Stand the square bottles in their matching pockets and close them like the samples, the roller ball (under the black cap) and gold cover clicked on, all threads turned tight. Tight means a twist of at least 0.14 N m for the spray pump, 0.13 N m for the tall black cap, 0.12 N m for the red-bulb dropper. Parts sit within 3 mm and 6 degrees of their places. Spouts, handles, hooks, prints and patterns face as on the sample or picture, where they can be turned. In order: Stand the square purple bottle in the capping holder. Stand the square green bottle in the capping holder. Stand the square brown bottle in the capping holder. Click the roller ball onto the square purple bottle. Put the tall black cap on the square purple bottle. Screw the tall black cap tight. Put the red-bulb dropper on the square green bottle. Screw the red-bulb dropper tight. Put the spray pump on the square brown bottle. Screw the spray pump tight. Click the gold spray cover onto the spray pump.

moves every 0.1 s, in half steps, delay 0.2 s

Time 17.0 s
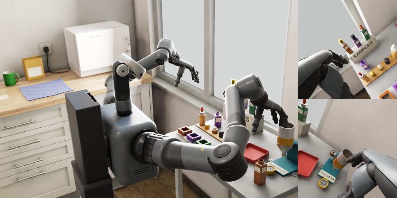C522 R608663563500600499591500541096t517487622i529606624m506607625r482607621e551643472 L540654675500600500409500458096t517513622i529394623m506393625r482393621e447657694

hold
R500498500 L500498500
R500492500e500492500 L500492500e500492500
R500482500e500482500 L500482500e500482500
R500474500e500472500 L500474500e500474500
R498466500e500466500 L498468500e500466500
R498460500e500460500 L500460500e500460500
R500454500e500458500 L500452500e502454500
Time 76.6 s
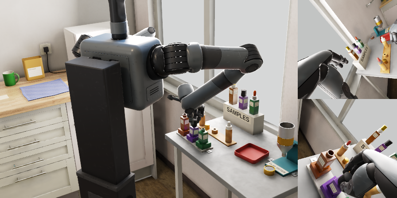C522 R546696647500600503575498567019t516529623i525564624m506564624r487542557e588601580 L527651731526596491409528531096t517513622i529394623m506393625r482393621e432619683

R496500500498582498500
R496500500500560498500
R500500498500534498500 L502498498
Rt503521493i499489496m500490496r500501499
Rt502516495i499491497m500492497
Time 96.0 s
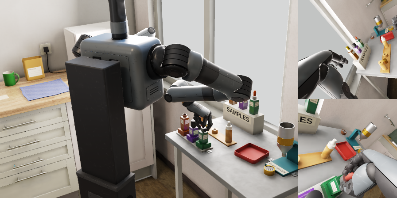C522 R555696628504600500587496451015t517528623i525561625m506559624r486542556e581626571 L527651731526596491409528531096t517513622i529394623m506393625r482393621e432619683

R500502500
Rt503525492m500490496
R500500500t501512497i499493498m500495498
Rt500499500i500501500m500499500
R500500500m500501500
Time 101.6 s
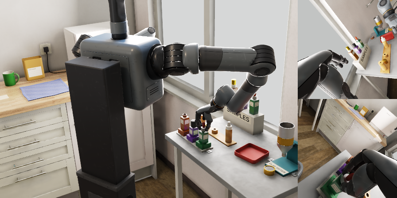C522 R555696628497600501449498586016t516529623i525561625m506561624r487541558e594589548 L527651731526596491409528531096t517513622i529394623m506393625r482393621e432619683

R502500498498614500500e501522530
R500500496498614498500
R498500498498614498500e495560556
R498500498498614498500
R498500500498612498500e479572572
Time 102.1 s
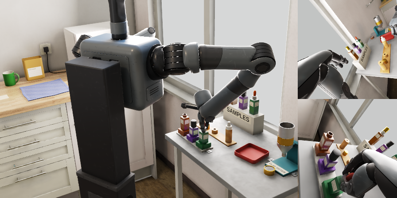C522 R555696628499600503553498585016t516529623i525561625m506561624r486542556e593596556 L527651731526596491409528531096t517513622i529394623m506393625r482393621e432619683

R496500500498610498500
R496500500498604498500e469570555
R496500498498590498500
R496500500498570498500
R498500500498544500500e484524520
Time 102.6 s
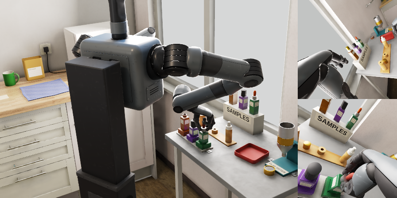C522 R555696628502600501600498493016t516529623i525561625m506561624r486542556e587614571 L527651731526596491409528531096t517513622i529394623m506393625r482393621e432619683

R498500500498518500500
Rt505521493i499487495m500491496r500501500
R498498500500500500500t505517495i499489496m500493497
hold
Rt501508498i500495499m500497499
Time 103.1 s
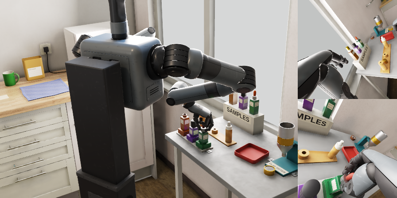C522 R555696628503600500596497473016t517529623i525562625m506561624r486543556e585617573 L527651731526596491409528531096t517513622i529394623m506393625r482393621e432619683

R500498498t499500500i500499500m500501500r500499500
Rt499499500i500501500
R500498500t499499500i500501500m500502500
R500498500500492500500t500499500i500502500m500502500
R500498500500482500500t500498500i500503500m500503500
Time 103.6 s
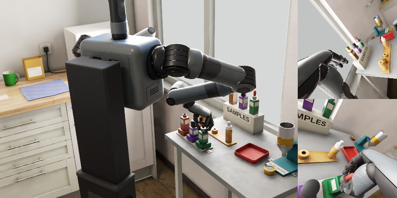C522 R555696628503600500596497473020t516527624i525563625m506563624r486542556e585617573 L527651731526596491409528531096t517513622i529394623m506393625r482393621e432619683

R500498500500464500500t500493500i501509500m500507500r500499504
R500500500500442500500t500494500i501507499r500498506
R502500500500420500500t500497500m500505500r500499508e525448472
R502500500502402500500t500501500
R500498500502390500500r500500504e527428443
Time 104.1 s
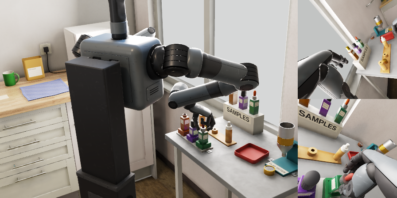C522 R555696628503600501600497508033t516521624i526571625m506570624r487540561e589610569 L527651731526596491409528531096t517513622i529394623m506393625r482393621e432619683

R498498500500386500500
R500498500500386500500e515428434
R500500500502386500500r500500501
R500500500502386502500e503446452
R500500500502386502500
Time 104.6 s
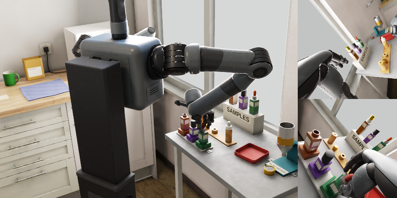C522 R555695629502600503534496594033t516522624i526572624m506572624r487540566e594592553 L527651731526596491409528531096t517513622i529394623m506393625r482393621e432619683

R500500498500386502500
R502502496498386502500
R506502496498386500500
R506500500500386502500
R502498504500386502500
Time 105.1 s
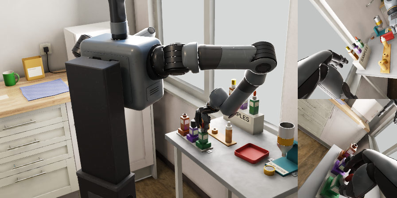C522 R554696628499600503442497581033t516522624i526572624m506572624r487540567e593592547 L527651731526596491409528531096t517513622i529394623m506393625r482393621e432619683

R500496506500386502500
R498496506498386502500
R498498504498386500500
R500498504500394500500
R500498504500404500500e472498593
